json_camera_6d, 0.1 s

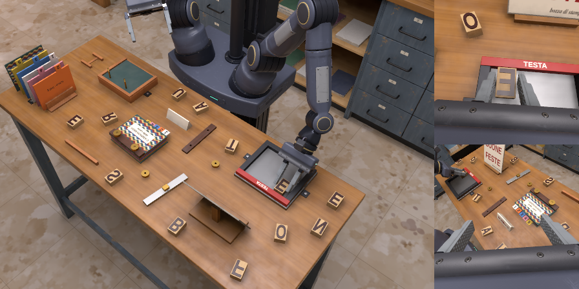R -211 -358 1396, 24 97 2, -97 24 -8, 110. L 204 123 1331, -45 87 22, -77 -50 41, 36. Base. Camera 1143, 0 -64 -77
{"right": {"position": [-0.211, -0.358, 1.396], "rotation": [0.079, 0.000, -0.997, -0.968, 0.239, -0.076], "gripper": 0.110}, "left": {"position": [0.204, 0.123, 1.331], "rotation": [-0.461, -0.013, -0.887, -0.767, -0.498, 0.406], "gripper": 0.036}, "base": [0.000, 0.000, 0.000]}

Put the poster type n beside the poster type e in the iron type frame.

{"right": {"position": [-0.211, -0.357, 1.396], "rotation": [0.079, 0.000, -0.997, -0.968, 0.239, -0.077], "gripper": 0.110}, "left": {"position": [0.203, 0.119, 1.327], "rotation": [-0.461, -0.013, -0.887, -0.767, -0.498, 0.406], "gripper": 0.046}, "base": [0.000, 0.000, 0.000]}
